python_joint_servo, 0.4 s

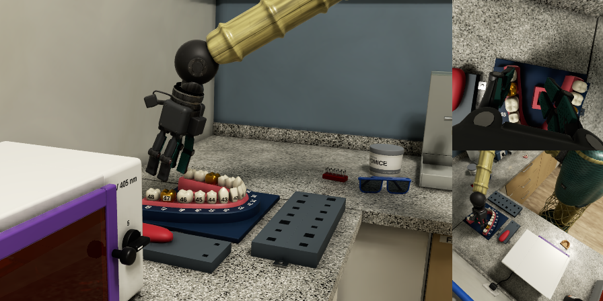R joints 122 18 39 87 -63 -44 35, 905 -78 105, 29 8 -95, 27 -96 1, 59. Torso joints 666. Base. Camera 117 578 380, 67 -71 -23, -72 -69 2
arm.servo_j([2.131, 0.318, 0.686, 1.512, -1.099, -0.767, 0.605])
arm.gripper.move(0.059)
torso.move(0.666)
base.move(0.000, 0.000, 0.000)

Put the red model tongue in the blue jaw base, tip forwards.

arm.servo_j([2.107, 0.201, 0.777, 1.488, -0.967, -0.958, 0.579])
